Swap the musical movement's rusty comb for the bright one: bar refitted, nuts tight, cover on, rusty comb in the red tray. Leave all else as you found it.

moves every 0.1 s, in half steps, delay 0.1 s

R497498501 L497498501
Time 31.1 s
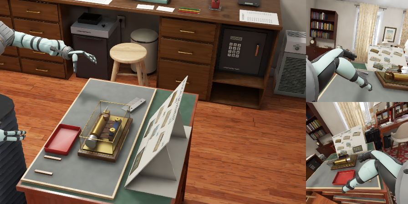C536 R384721512532541585591511461080t513490603i518589604m503590605e287736462 L429732641540542419411540477081t513510603i518411604m503411605e324727700

B502496496
B508486488
R499498494 B516473477
B522462467
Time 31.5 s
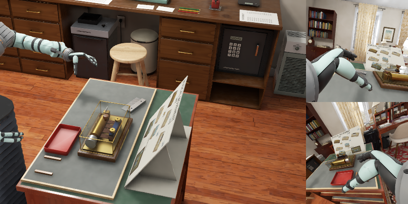C536 R383720507534542584590510458080t513490603i518589604m503590605e285736459 L431733635538542417411539479081t513510603i518411604m503411605e326727697

B526455460
L504496483 B528451456
B526454459
B523460465
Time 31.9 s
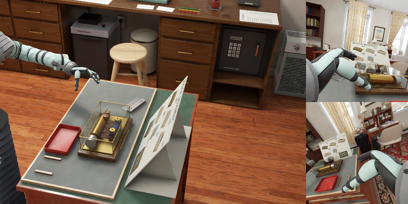C536 R375720479543542580585510449080t513490603i518589604m503590605e272736441 L437732602529541414409540488081t513510603i518411604m503411605e341730670

L500494486 B518470473
L499496494498502499500 B510483485
hold
hold
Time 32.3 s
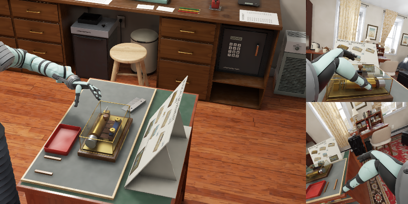C536 R369721457549541576581511442080t513490603i518589604m503590605e261736429 L441733573521542412408539497081t513510603i518411604m503411605e349730651

L484490484
hold
L496496473
hold
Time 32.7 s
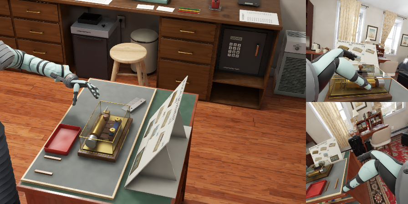C536 R367720457550541576581510442080t513490603i518589604m503590605e259736430 L439732574522542412408540496081t513510603i518411604m503411605e347731650

L500496483
L497496483500502500500
hold
R496506492
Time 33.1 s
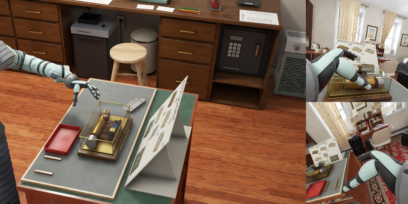C536 R368720457550541576581511442080t513490603i518589604m503590605e259736430 L439732573521542412408540497081t513510603i518411604m503411605e348732650

R497504493 L502494479510502492500t500495501i500505501m500505500
L513490470529506478500t500490501i500510501m500511500
L520488463545510465500t500489501i500512501m500512500
L522488464554514459500t500487500i500512500m500512500
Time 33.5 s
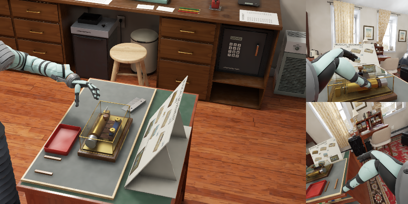C536 R368720457550541576581511442080t513490603i518589604m503590605e259736430 L442731571524552418414550506073t513504605i518419606m503418605e351733649

L519490465558520460500t500489500i500511500m500512500
L518492466562522462500t500489500i500511500m500512500
L517492468563524463500t500487500m500505500
L514494468564526469500t500499500i500501500
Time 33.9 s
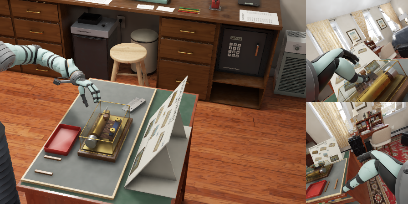C536 R368720457550541576581511442080t513490603i518589604m503590605e259736430 L447730567534575443435563544046t513491605i518432606m503432605e366725652

L515498467565526471500t500497500i500503500m500502500
L517500468566528474500t502477494i500517496m500511498
L517502468567530480500t500499500i500501500m500502500
L518506466567530482500
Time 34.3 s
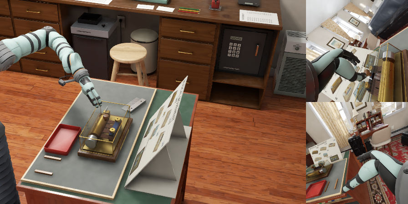C536 R368720457550541576581511442080t513490603i518589604m503590605e259736430 L452729563543587476461542582025t513478603i518442604m503437605e384701653

L517512468565528486500m500496501
L512520475556524492500
R496504495 L506520480539516495500
L501512488518508498500
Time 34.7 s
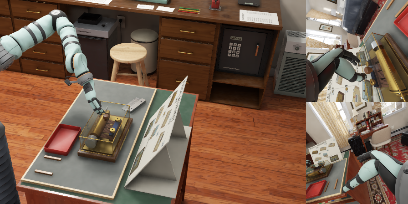C536 R368720457550541576581511442080t513490603i518589604m503590605e259736430 L457732559550587506481504598039t513486605i518435606m503434605e400675641

hold
hold
hold
L501520496
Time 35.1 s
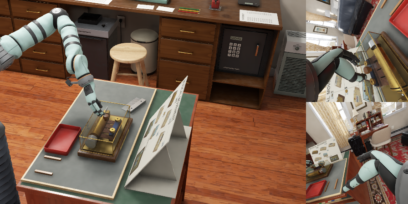C536 R368720457550541576581511442080t513490603i518589604m503590605e259736430 L457733559550586509483499599040t513487605i518434606m503434605e402672638

L509536494498500499500
L511536495
L509530497
L507524497
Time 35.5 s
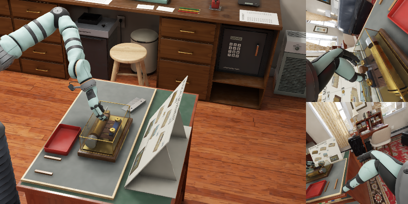C536 R368720457550541576581511442080t513490603i518589604m503590605e259736430 L459739559551586509483500599040t513487605i518434606m503434605e404669635

L502516497
L498510496
hold
hold
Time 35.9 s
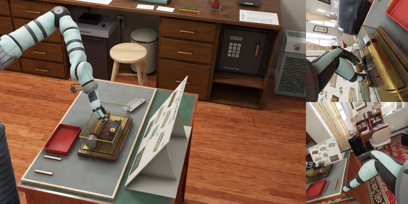C536 R368720457550541576581511442080t513490603i518589604m503590605e259736430 L461741559551586508483500599040t513487605i518434606m503434605e405668633

hold
hold
L496506492
L494506491
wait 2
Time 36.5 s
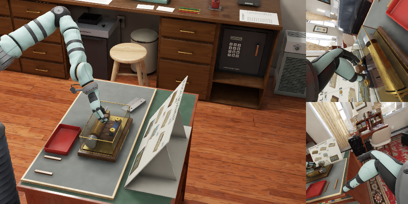C536 R368720457550541576581511442080t513490603i518589604m503590605e259736430 L461741559551586508483500599040t513487605i518434606m503434605e405667632

hold
Lt500494500i500506500m500505500
hold
Lt500494500i500506500m500505500
Lt500495500i500506500m500505500
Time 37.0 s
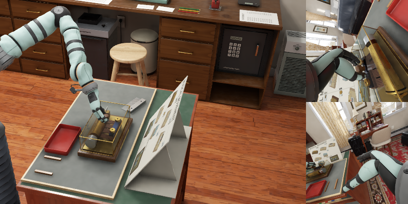C536 R368720457550541576581511442080t513490603i518589604m503590605e259736430 L460741559551586508483500599032t513483605i518438606m503438605e405667632

Lt500495500i500506500m500505500
Lt500495500i500506500m500505500
Lt500498500i500506500m500505500
Lt500501500i500506500m500505500
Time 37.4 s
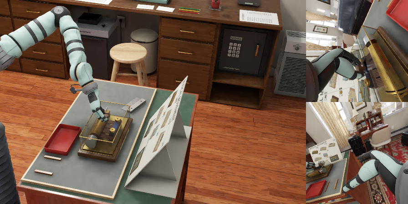C536 R368720457550541576581511442080t513490603i518589604m503590605e259736430 L460741559551586508483500599021t513478605i518445606m504444605e405667632

Li500501500m500505500
Lt500496499i500504499m500501499
Lt501489498i500506498m500501499
Lt501486497i499508498
L496502495m500502499
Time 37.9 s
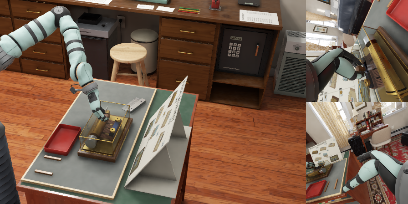C536 R368720457550541576581511442080t513490603i518589604m503590605e259736430 L460741558551586508483500599019t513479605i518448606m503447605e405667632

L496496495m500503499
L496488492i500508497
L494480494t501487496i500510496m500504498
L494472494t501486496
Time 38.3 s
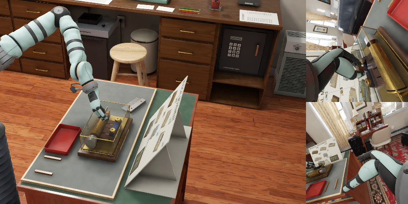C536 R368720457550541576581511442080t513490603i518589604m503590605e259736430 L461740558551586508483500599017t513477605i518448606m503446605e405668633

L493462496t501485495i499511496m500505498
L495448497i499510497
L495438497
L493444496t501486496
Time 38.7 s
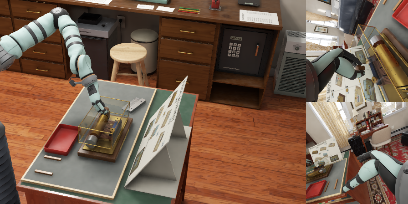C536 R368720457550541576581511442080t513490603i518589604m503590605e259736430 L461731559551586508483500599016t513476604i518449605m503447605e402671637

L494470494
L496492495501500498500
hold
hold
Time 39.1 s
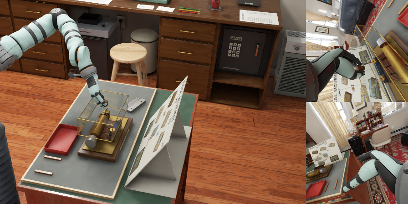C536 R368720457550541576581511442080t513490603i518589604m503590605e259736430 L460723559551586509483500599015t513476604i518449606m503447605e401673639

L496480499
L494458506
L492442523
L492434545
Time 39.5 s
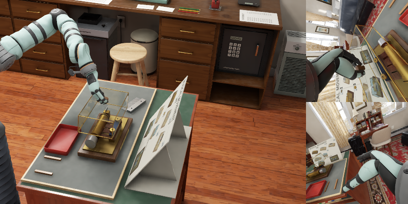C536 R368720457550541576581511442080t513490603i518589604m503590605e259736430 L460719560551586509483500599015t514476604i518449606m503447605e401674640

L488440569
L486452585
L485470594
L485486598502500501500e437564540
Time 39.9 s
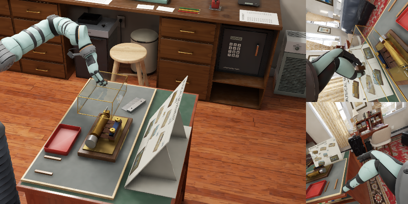C536 R368720457550541576581511442080t513490603i518589604m503590605e259736430 L459706574551585508483501599015t514476604i518449606m503447605e393686648

L485498598
L486510599t499486496m501505498
L487522598
L487532595
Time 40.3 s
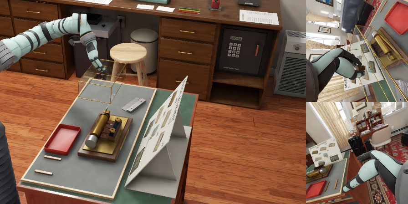C536 R368720457550541576581511442080t513490603i518589604m503590605e259737429 L456705596551585508484501599015t514476604i518449606m503447605e381697655

L486544589
L488554583
L489566574
L491576564
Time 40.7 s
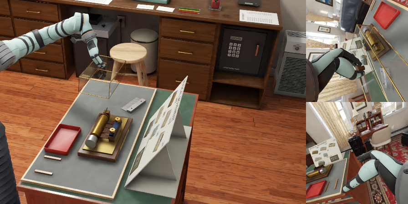C536 R368720457550541576581511442080t513490603i518589604m503590605e259737429 L454715617551585508484501599016t513476604i518449606m503446605e369708657

L491582549
L493584536
L495576521502500501500
L496564509
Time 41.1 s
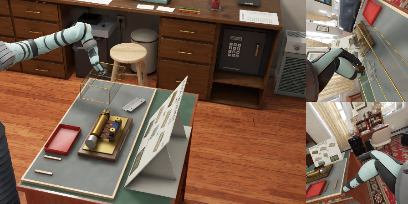C536 R368720457550541576581511442080t513490603i518589604m503590605e259737429 L452733629551586508484501599015t513476604i518449606m503446605e361721655

L498550503
L498538499
L498526496
L498516496e514520486
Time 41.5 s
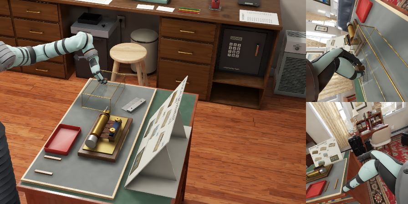C536 R368720457550541576581511442080t513490603i518589604m503590605e259737429 L452745631551586508484500599016t513476604i519449606m503446605e358728652

L498508496
hold
hold
L499500497
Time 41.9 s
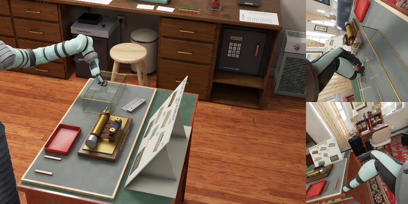C536 R368720457550541576581511442080t513490603i518589604m503590605e259736430 L452748631551586508484500599016t512476604i519449606m503446605e358730651

L499502497t502490497i499507497m500505498
Lt501497499i499503499m500502499
Lt500501500i500499500m500499500
Lt500501500i500499500
Lt500502500i500498500m500498500
Lt500502500i500498500m500497500
Lt500506500i500493500m500494500
Lt501510500i500486499m500489500
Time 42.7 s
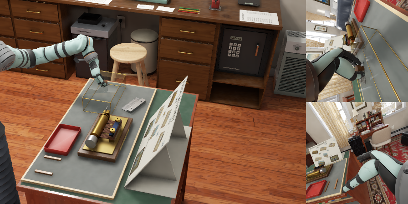C536 R368720457550541576581511442080t513490603i518589604m503590605e259736430 L452748631551586508484500599022t511479604i518446606m503443605e358730651

Lt501508500i500489499m500492500
Li499493500
hold
hold
hold
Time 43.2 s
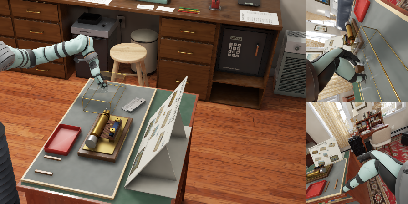C536 R368720457550541576581511442080t513490603i518589604m503590605e259736430 L452748631551586508484500599041t512487604i518434606m503434605e358730651

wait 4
L499498497
hold
hold
hold
L489482495t501499500i500501500
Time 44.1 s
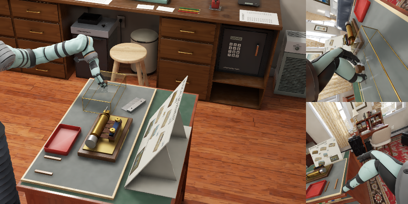C536 R368720457550541576581511442080t513490603i518589604m503590605e259736430 L452747631551586508484500599041t512487604i518434606m503434605e358730651

L480464487502500501500t501494500i500504500m500502500
L492458458503508507500t500497500i500503500
L507462428506516513500t500497500
L524474407508522520500t500493499i500506499m500503500
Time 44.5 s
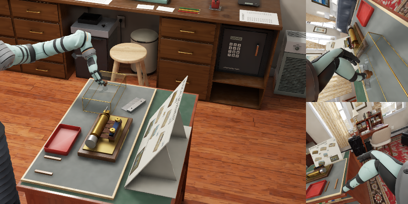C536 R368720457550541576581510442080t513490603i518589604m503590605e259736430 L450740625548587508488498599035t513484604i518437606m503435605e359725654

L536484396509528526500t500499500i500502500m501500500
L540490394508534527500t500495499i500504499m500502499
L541492395507536529500t500503500i500498500m500501500
L543496394506538531500
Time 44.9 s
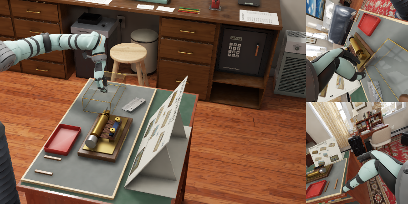C536 R368720457550541576581511442080t513490603i518589604m503590605e259736430 L457737603531595505512491599029t513480604i518441605m503437605e381709653

L541498395504538529500t500503501e623446421
L540498409502534523500e606480414
L539500417498530521500e592530405
L534504417498526518500e584556397
